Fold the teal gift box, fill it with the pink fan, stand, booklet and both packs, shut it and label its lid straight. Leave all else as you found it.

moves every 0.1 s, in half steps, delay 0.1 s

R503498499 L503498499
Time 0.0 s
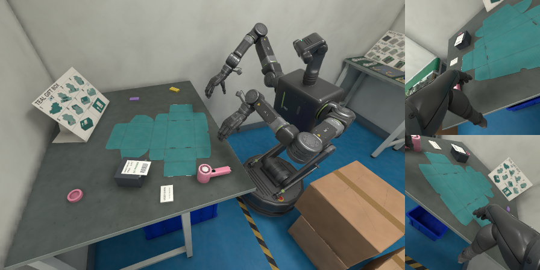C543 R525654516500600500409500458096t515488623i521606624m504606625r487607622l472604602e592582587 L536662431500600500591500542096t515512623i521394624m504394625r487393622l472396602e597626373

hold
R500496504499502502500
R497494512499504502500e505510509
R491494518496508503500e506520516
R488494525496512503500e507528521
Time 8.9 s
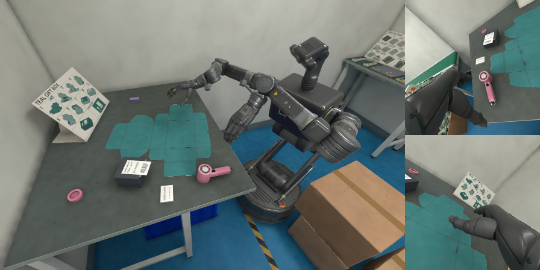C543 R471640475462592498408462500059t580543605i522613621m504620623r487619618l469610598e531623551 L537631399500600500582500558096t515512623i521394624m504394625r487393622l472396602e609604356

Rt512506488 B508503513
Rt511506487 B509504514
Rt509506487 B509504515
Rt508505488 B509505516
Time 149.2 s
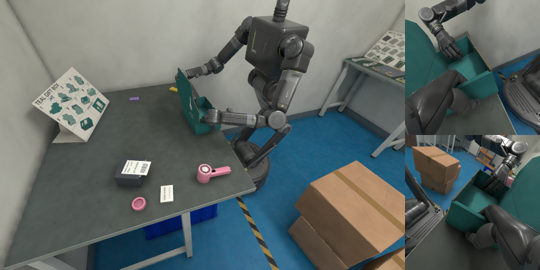C543 R487685524520598503539495408005t517537623i521556625m505558623r488558621l472558609e524636588 L512684468518597515541506409004t516468625i522449626m504448625r488447622l473445609e584639438

R431502482501508498500 L417502478500506500500
R434502484501508498500t500517494 L420500477500506500500
R446502487499508497500 L435500482501506498500
R460502490r500498499 L451500487
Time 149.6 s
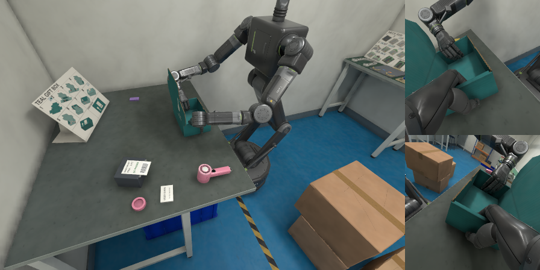C543 R473685521520598503535495406005t517537624i521556625m505557623r488557621l472558609e515628579 L495684463518597514537507407004t516468625i521449626m504448625r488447622l473445609e566630441

R480502495 L477500493
L495500497
hold
hold
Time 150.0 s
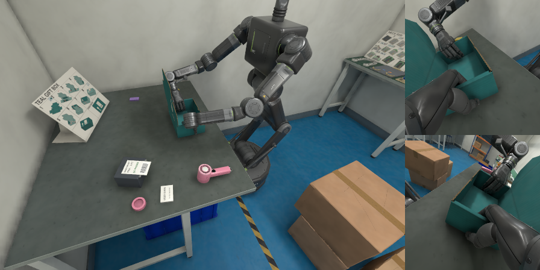C543 R469685520520598502534495406005t517537624i521556625m505557623r487557621l472558609e513626576 L491684462518597514535507407004t515468625i521449626m504448625r488447622l473445609e561627442

hold
B501503496
B504512484
B508524466
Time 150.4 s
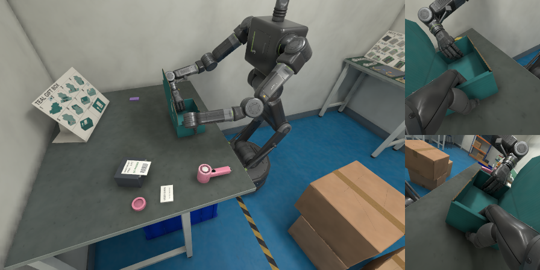C543 R469685520520598501532495405005t517537624i521556625m505557623r487557621l472558609e514626576 L490684462519597513534506406004t515468625i521449626m504448625r488447622l473445609e560628441

B512535450
B515543439
R503502499 Li499511496m500504499r500503498 B517548433
Rt502517493i499489495r500499500 B516547434
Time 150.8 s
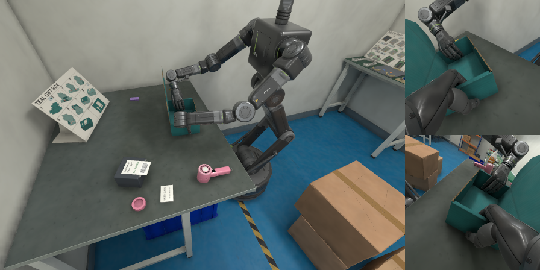C543 R468685523520598499516495401005t517537624i521556625m505557623r487557621l472558609e522626570 L479684462520597510518507402004t515468625i521449626m504448625r488448621l473445609e545627430

L500500504 B515544438
L501500507500500500500 B513536448
B509525464
L503500508 B504513481
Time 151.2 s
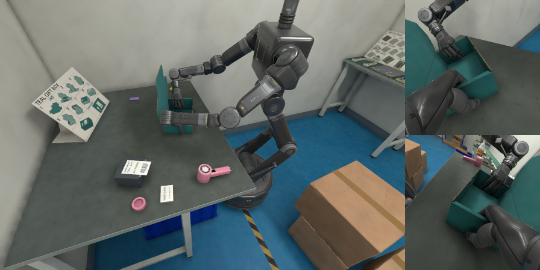C543 R468685526520598496501495400005t517537623i520556625m505557623r487557621l472558609e529626565 L469685464521597507502507400004t516468625i522449626m504448626r488448621l473445609e530628423

hold
hold
hold
hold
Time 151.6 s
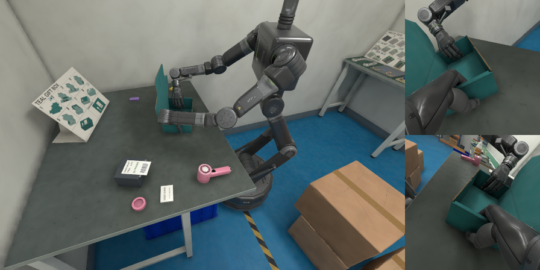C543 R468685527519598495500495400005t517537623i520556625m505557623r487557621l472558609e529626565 L469684465521597506501506400004t516468625i522449626m504448626r488448621l473445609e530628422

hold
R501498498500500500500 L501498498500500500500
Le494490488
Le491484478
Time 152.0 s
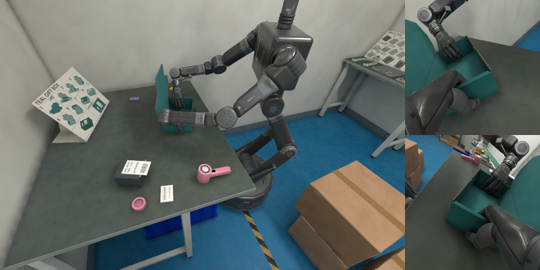C543 R468685527519598496500496400005t517537623i520556625m505557623r487557621l472558609e530626565 L469684465521597506501506400004t516468625i522449626m504448626r488448621l473445609e529627422

Le488478474
Le487478476
Le488476479
Le487476481
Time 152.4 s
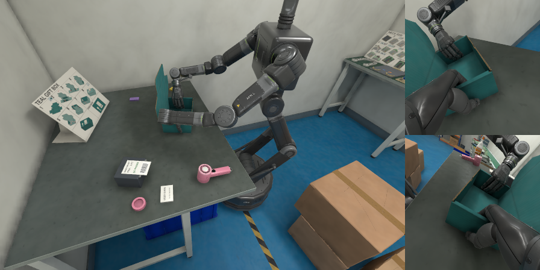C543 R468685527519598496500496400005t517537623i520556625m505557623r487557621l472558609e530626565 L469684465521597506501506400004t516468625i522449626m504448626r488448621l473445609e527623416

Le486476482
L503500499t501477491m500504497r500502499
hold
hold
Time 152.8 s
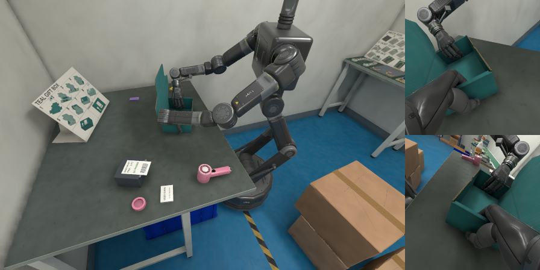C543 R468685527519598496500495400005t517537623i520556625m505557623r487557621l472558609e530626565 L469684465521598506501506400004t515468624i522449626m503448625r487447621l473445609e526620414

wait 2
Re494490508
Re491484518
Re490480522
Re490480520
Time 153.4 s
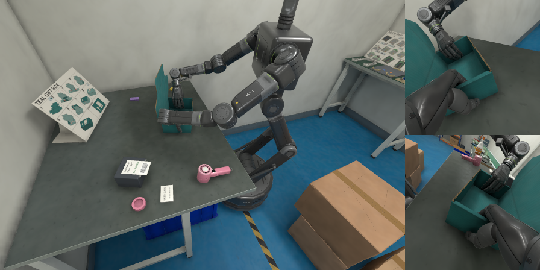C543 R468685527519598496500496400005t517537623i520556625m505557623r487557621l472558609e529624568 L469685465521598506501506400004t515468624i522449626m503448625r487447621l473445609e526620414

Re489480519
Re488478516 Le496494498
Re489480513
hold
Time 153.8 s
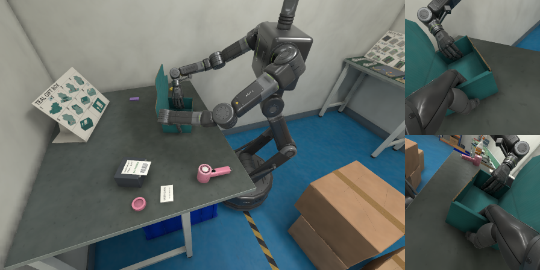C543 R468685527519598496500496400005t517537623i520556625m505557623r487557621l472558609e527620572 L469684465521598506501506400004t515468624i522449626m503448625r487447621l473445609e525619413

hold
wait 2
L503498499
Re499504502 Le499506497
R503496499
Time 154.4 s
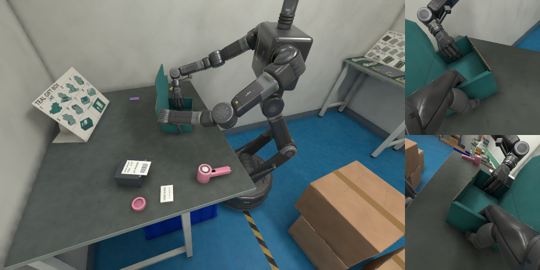C543 R468685527519598496500495400005t517537623i520556625m505557623r487557621l472558609e527620573 L469685465521598506501506400004t515468624i522449626m503448625r487447621l473446609e525619413

Re498514508 Le499514493
Re497518510 L502496501e498518490
Re498524513 Le500524487
Re498522513 Le498522486
